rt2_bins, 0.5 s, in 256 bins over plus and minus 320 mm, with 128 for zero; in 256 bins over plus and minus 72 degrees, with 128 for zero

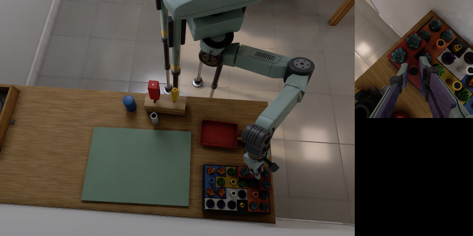R 773 3 121, 39 17 -90, 41 -91 1, 18. Base. Camera 805 -344 1085, -33 10 -94, 28 96 1

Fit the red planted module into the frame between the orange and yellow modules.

0 127 128 124 128 128 128 255 128 128 128
